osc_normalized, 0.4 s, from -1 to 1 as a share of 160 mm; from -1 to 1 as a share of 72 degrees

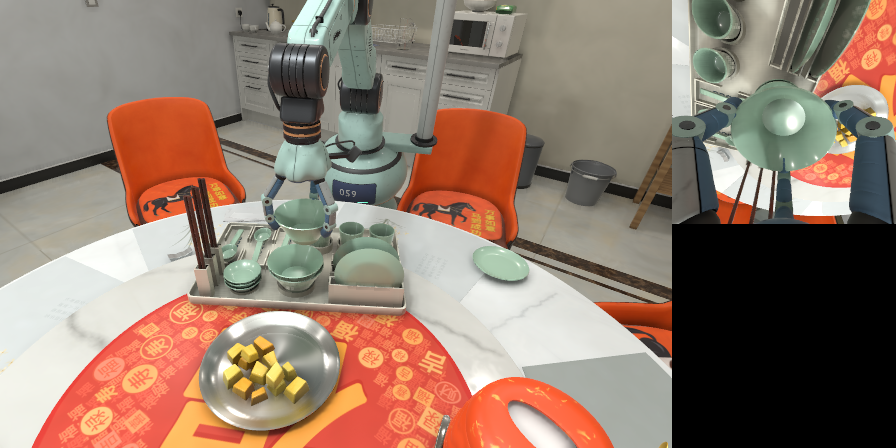R 576 -23 211, 0 0 -100, 100 -6 0, 93, tips 0 -59 147, 45 27 147, -46 26 147. Base. Camera 1139 129 569, -83 -14 -54, -18 98 2

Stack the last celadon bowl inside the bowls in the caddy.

[0.008, -0.100, -0.213, -0.001, 0.000, 0.008, -0.10, 0.000, 0.000, 0.000, 0.000, 0.000, 0.000, 0.000, 0.000, 0.000, 0.000, 0.000, 0.000]
